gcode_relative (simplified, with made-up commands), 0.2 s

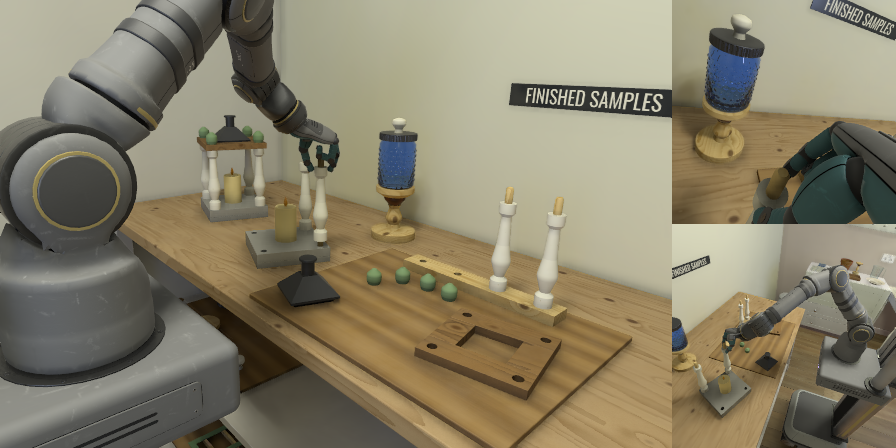R 567 259 1014, 29 32 -90, 77 -64 2, 15, tips 13 20 104, 12 58 105, 6 38 52. Base. Camera -38 -480 1199, 63 72 -30, 76 -65 2

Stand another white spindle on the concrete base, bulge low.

G91 G1 X0.1 Y-0.5 Z6.8 A0.7 B0.5 C-0.2 S16.0
M100 (index) -0.1 1.1 0.1
